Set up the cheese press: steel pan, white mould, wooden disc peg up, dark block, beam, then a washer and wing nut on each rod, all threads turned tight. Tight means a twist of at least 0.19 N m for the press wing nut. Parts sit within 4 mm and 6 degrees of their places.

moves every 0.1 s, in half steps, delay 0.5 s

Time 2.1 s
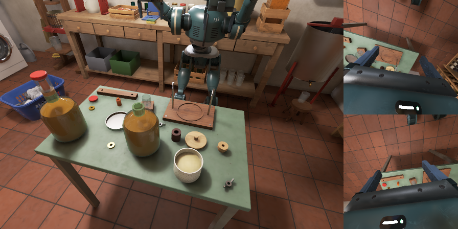C545 R471570521500600499598499482110e452538590 L554570473500600499598500481110e609534522

hold
B503500499
B510499497
B520499494
B530498491
B540497488
B547497486
B554496484
B559495482
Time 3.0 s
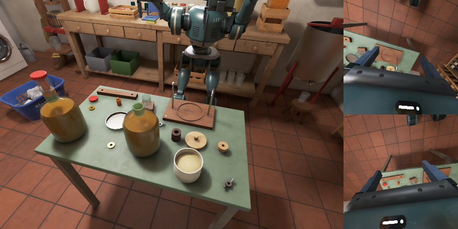C545 R470570520500600499598499481110e452538589 L553570471500600499598500480110e608534520

B563495481
B566495480
B568495480
B566495480
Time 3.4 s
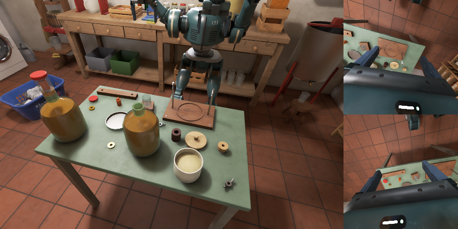C545 R463570505500600499597499478110e448538577 L543570453500600499597500476110e601534503

B564495480
B560495481
B555496483
B549497486
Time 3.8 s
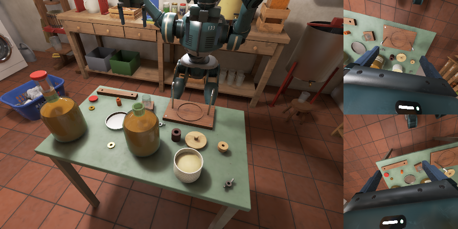C545 R450570484500600499596499472110e439538558 L527570427500600499596500471110e588534474

B542497488
B533497490
B524498492
B514499495
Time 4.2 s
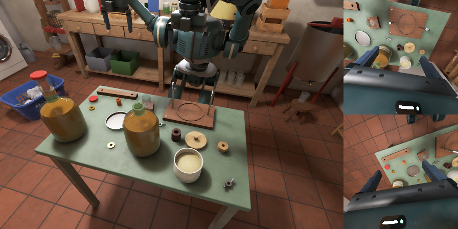C545 R436570464500600499594499466110e429538538 L510570403500600500594500465110e573534445

hold
hold
B500500500
hold
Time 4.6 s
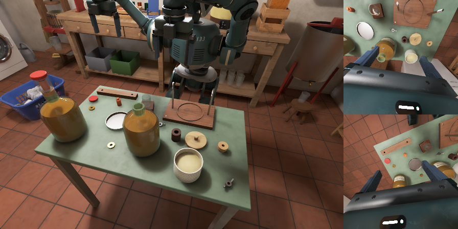C545 R426570452501600499593499463110e422538525 L498570388500600500592500462110e562534427

hold
hold
hold
hold
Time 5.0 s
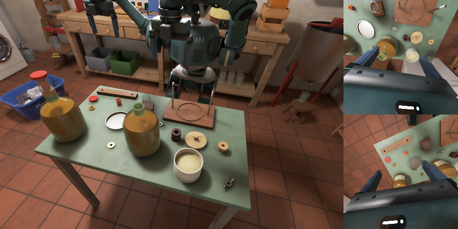C545 R425570452500600499593499462110e421538523 L497570387500600499592500461110e560534424

R497500502500502500500
R493500507499504498500
R488502511498508497500e497506517
R481504515497512495500e498506523
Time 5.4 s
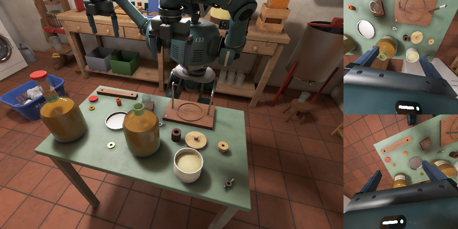C545 R425570451500600499593499462110e421538523 L497570387500600499592500461110e560534423

R479504519496514493500e496510529
R475506524494516492500e494516533
R473508528493518490500e492520539
R470512530493520486500e492524542
R470516530492522484500e490528543
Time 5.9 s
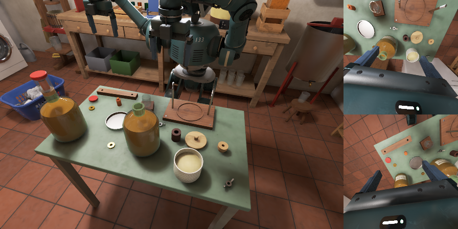C545 R424570452502600498591498459110e420538524 L497570387500600499592500461110e560534423

R471522532492524484500e490534546
R472526533492524481500e489540544
R474532530492524477500e487544542
R478536525492522474500e485550539
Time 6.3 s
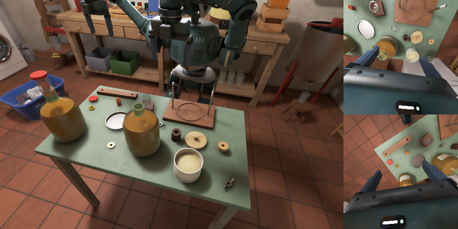C545 R419571458508599493585490449110e419542531 L497570387500600499592500461110e560534423

R485542520493520471500e485554534
R490546514492520470500e484560530
R497548507493518468500
R506550498496512469500e480564513
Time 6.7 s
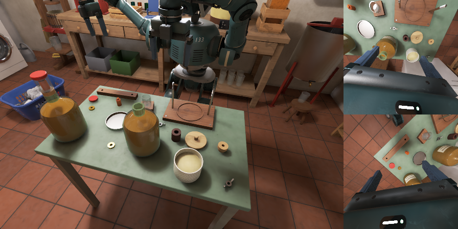C545 R412576465519597484573475436110e417549541 L497570387500600499592500461110e560534423

R512552489498510468500e478566503
R515554480498506468500e477568494
R519554471497502471500e476570485
R521556459500500476500e473566470
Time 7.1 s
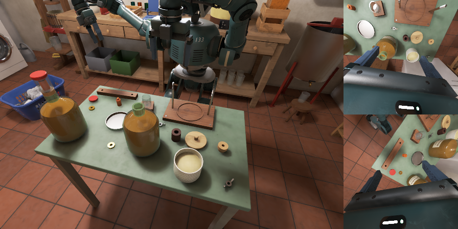C545 R408585469537589473554456428110e413562549 L497570387500600500592500461110e560534423

R521558449504496481500e472560459
R523560441505494487500e472554444
R524560436506492494500e474548433
R525558430507488503500e477536424 Le502498499
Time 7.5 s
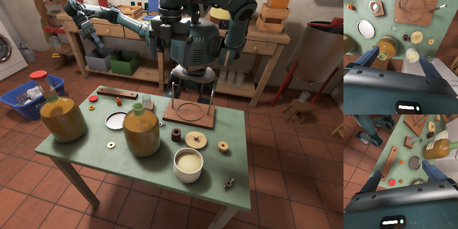C545 R411596467555577467536443426110e409576550 L497570387500600499592500461110e560534423

R527556426507486510500e480522417
R530550422507484517500e482508409
R530546429509484520500e488494411
R525538437508486523500e495486417
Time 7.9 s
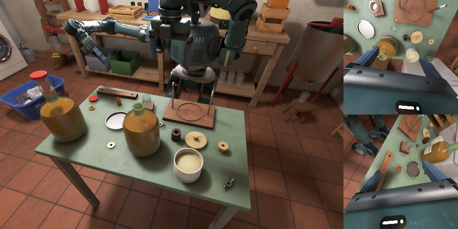C545 R416609456567568470528439426110e402590541 L497570387500600499592500461110e560534423

R522530439506486527500e501478422 Le500500500
R516524446506486530500e506468426 Le500502500
R510518450505486533500e510462428
R501512456504490534500e513456441
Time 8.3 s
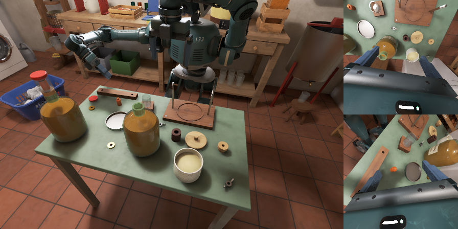C545 R422621440566573481539445426110e398595523 L497570387500600499592500461110e560534423

R496506462504492534500e516454448
R489500466504492534500e518456454
R487494470502492532500e518460462
R485492474500496529500e516466470
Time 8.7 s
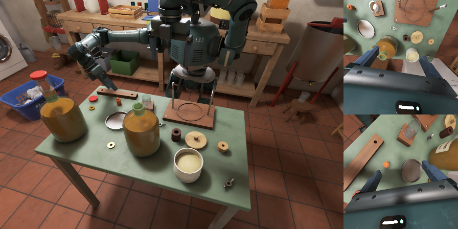C545 R426628426551586493557460429110e398590505 L497570387500600499592500461110e560534423

R484490480501496526500e517466474
R486490483500496522500e515468480
R487490485500498517500e514470486
R488492489500500514500
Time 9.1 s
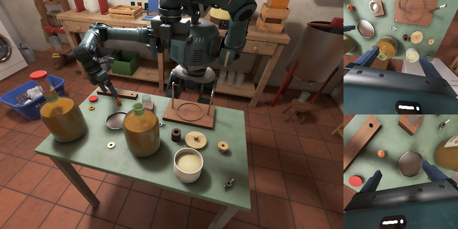C545 R426629417528596499571479432110e401581493 L497570387500600499592500461110e560534423

R491494494499500510500
R495496496499498506500
hold
hold
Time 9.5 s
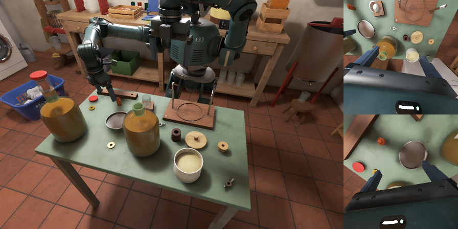C545 R422627413508600500576494435110e405573487 L497570387500600499592500461110e560534423

R500504500 L502502499
R501518502 L515510497
R499536503502500499460 L534520494500500500460
R500562500503502501460 L564530484500500500460
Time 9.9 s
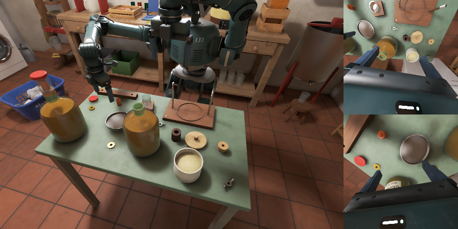C545 R420626411500600500576500435110e406570485 L497570387500600499592500461110e560534423

R500582500501502502460e497524492 L586536473500500500460e591504475
R501578502500500500460 L597540466500500500464
R501558502500500500460 L601544463e598526470
R500536500500500500460 L600546466e594534475
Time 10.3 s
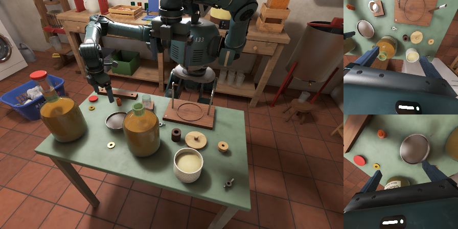C545 R420627411500600499576500436110e406571485 L498571387500600499592500461110e562534423

R500518500500500500460 L597552466
R500506500500500500466 L595558465498496501500e588544484
L591564467492492503500e591550489
L587568468488488503500e593558495
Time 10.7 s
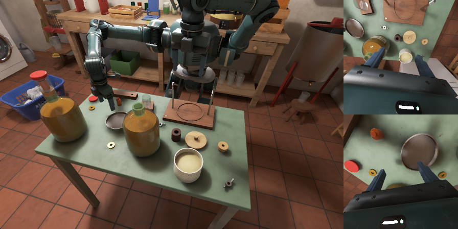C545 R420643411500600501576500435082e405576483 L515578381500600499592500461078e580534418

L584568470485486503500e589560503
L582572471483484504500e587568507
L579576474482484505500e582570515
L574574477483486504500e572574517
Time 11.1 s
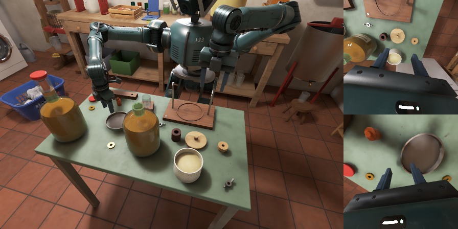C545 R420648411500600501576501435046e405578483 L536590373499600499593500462060e600543414

L568568479487488502500
L552554484491492501500
L535538491496496501500
L517518496497498499500
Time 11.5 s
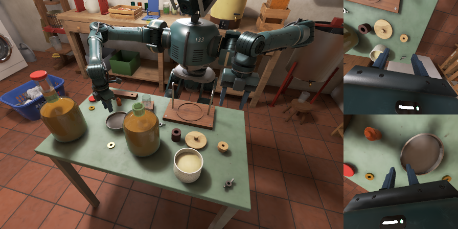C545 R420648411500600501576501435030e405578483 L555605366496599487596500472060e621557414

L504506499
hold
hold
R503512501497500499500
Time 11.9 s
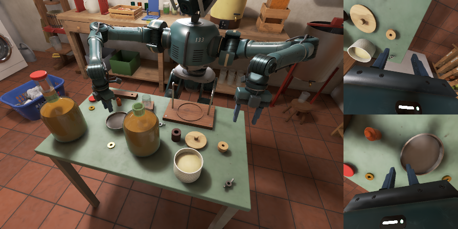C545 R420648411500600501576501435030e405578483 L569620361495597477598500480060e634570418

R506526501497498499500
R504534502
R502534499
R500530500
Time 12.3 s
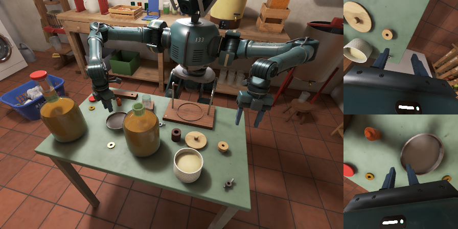C545 R420648411500600501576501435030e405578483 L572622361495597476598500481060e635572419

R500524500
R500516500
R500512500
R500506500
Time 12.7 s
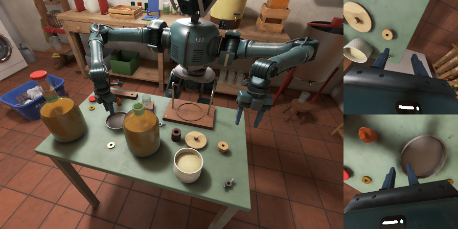C545 R421653411500600500576500436030e405580483 L572622361496597476598500481060e635572419

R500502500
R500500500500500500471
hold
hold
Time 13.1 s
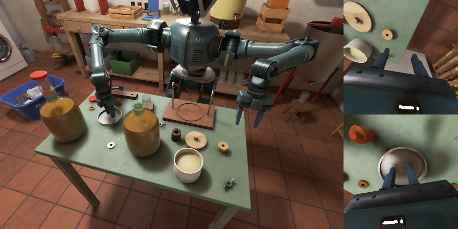C545 R421658411500600500576500436030e405582482 L572622361495597476598500481060e635572419

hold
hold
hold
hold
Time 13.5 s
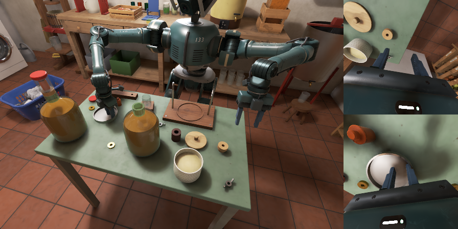C545 R421659411500600500576500436024e405583482 L572622361495597476598500481060e635572418

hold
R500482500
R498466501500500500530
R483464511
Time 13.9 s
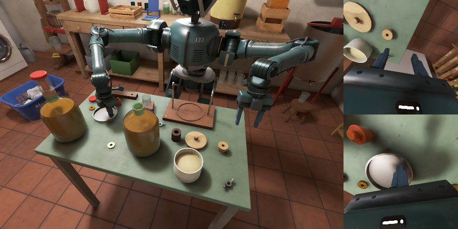C545 R421659411500600500576500436000e405583482 L572622361495597476598500481060e635572418

R464470522
R441472537e484488547
R425476550
R432478546
R447482533
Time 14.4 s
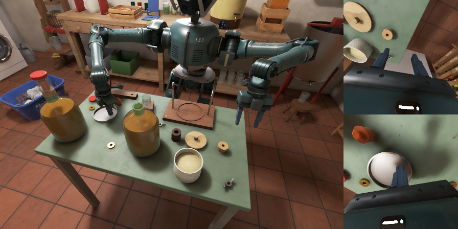C545 R421655411500600500576500435002e405581482 L572622361495597476598500481060e635572418

R467488520
R483496511
hold
R499500498500502500500
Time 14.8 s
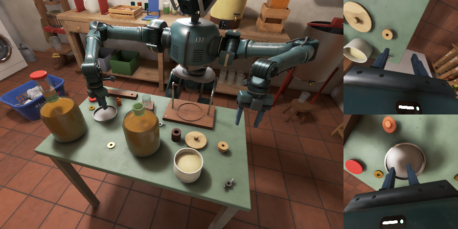C545 R409649419500600500576500436030e401580493 L572622361495597476598500481060e635572418

hold
R500500500
hold
hold
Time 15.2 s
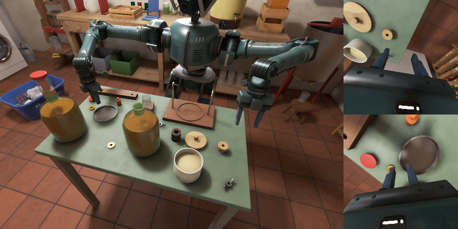C545 R401646424500600500577500436030e400580499 L572622361495597476598500481060e635572419

hold
R500518500
R500536500501498502500
R500542500
R500536500
R501532502
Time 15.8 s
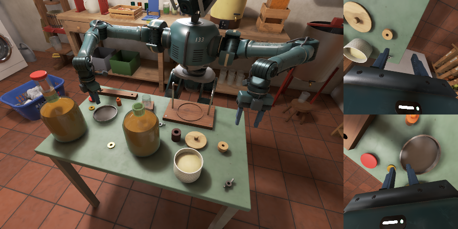C545 R401646424500600500576500435030e400580499 L572622361495597476598500481060e635572418

R498526501
R500520500
R500512500
hold
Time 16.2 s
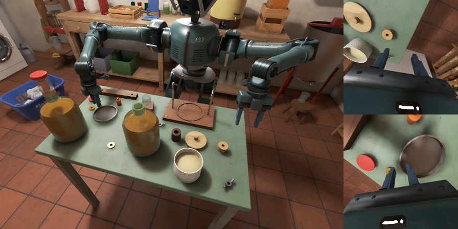C545 R401652424499600500577501436030e400582498 L572622361496597476598500481060e635572418

R500502500
R500500500500500500470
R500500500
hold
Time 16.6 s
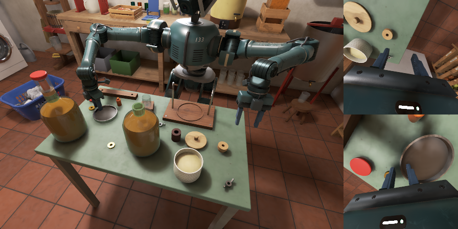C545 R401658424499600500577500436030e400584497 L572622361495597476598500481060e635572418

hold
hold
hold
hold
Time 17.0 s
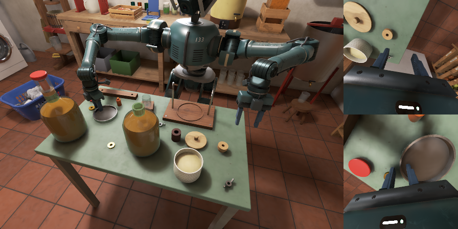C545 R401659424499600500577501436026e400584497 L572622361495597476598500481060e635572418

hold
R500478500e502486499
R502450499
R511416495500502500500
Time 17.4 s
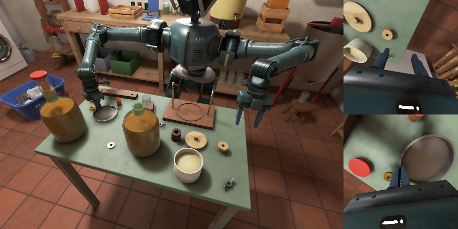C545 R401659424499600500576500436004e400584497 L572622361495597476598500481060e635572418

R525394495499506498500
R552392491499508498500
R576404487500508500500e513456487
R596420486500510500500e518454473
R608432485501512497500e520460469
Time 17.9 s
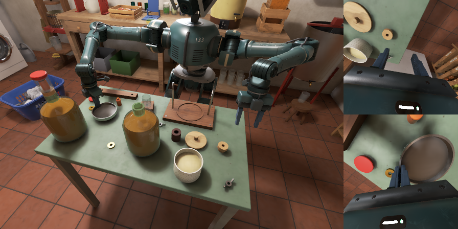C545 R401651424499600500576501435004e400582497 L572622361496597476598500481060e635572418

R612442487501512497500e525462462
R616450489499512498500e528462459
R619452490499514498500e533460456
R618456493500514500500e538460453
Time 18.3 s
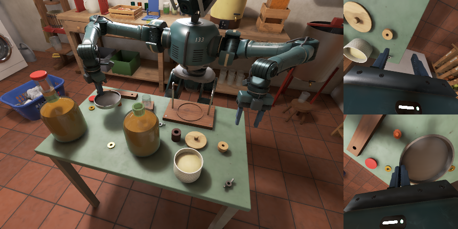C545 R414629422499600500573501431004e402574497 L571622361496597476598500481060e635572418

R619458494499514498500e545458453
R620460496499514498500e551458454
R621460498499516498500e557458452
R624464501499516498500e562460453
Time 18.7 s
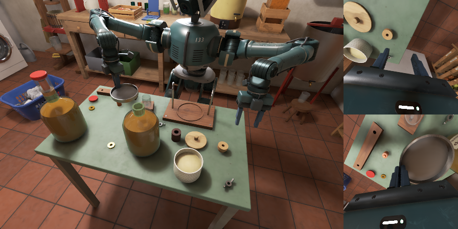C545 R439617420500600500566501425004e407565489 L572622361496597476598500481060e635572418

R622472505499514498500e567462457
R622478509499514498500e572464461
R623488514499514498500e576468463
R622504519499512498500e577474465
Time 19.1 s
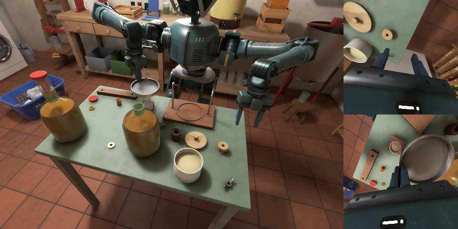C545 R466608419499600501557501418004e417555478 L571622361496597476598500481060e635572418

R609532526499512498500e569486466
R593560531499512498500e560498467
R566588530499510498500e544510468
R541610528499510498500e534520468
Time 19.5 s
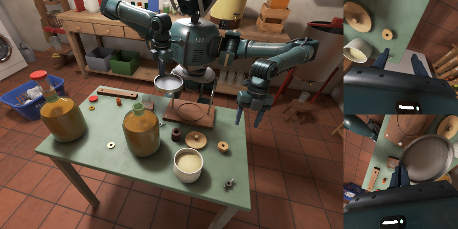C545 R493603420499600500547501412004e432547468 L572622361496597476598500481060e635572418

R520622523499508498500e525530466
R508622516499506498500e524536464
R504604509e520534469
R502582506e519530475
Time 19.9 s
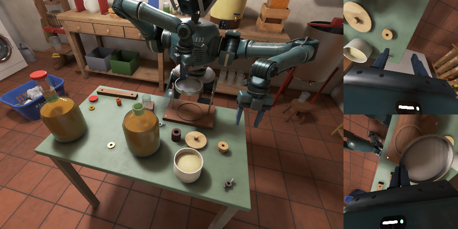C545 R515612426500600500539500408004e448543460 L572622361496597476598500481060e635572418

R499550503500500500500e512518485
R500522500
R499506498
hold
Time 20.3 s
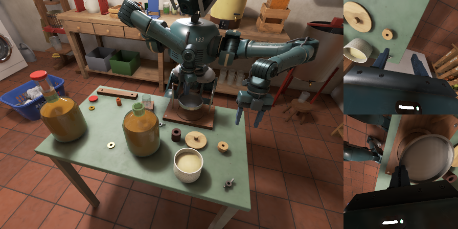C545 R520638430500600500534500406004e455549452 L572622361496597476598500481060e635572418

hold
hold
hold
R502506503497500499500
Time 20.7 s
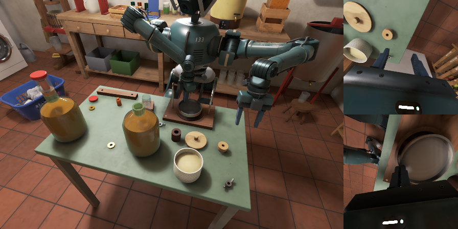C545 R520648431500600501533501406004e458554449 L572622361495597476598500481060e635572418

R506512506
R504518507
R502522503
R500518500499500498500
R499512498499500498516
hold
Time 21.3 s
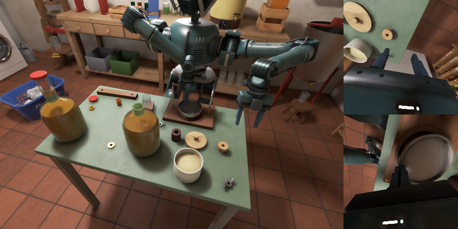C545 R520649431500600500533500406004e458554448 L572622361496597476598500481060e635572418

hold
hold
hold
hold
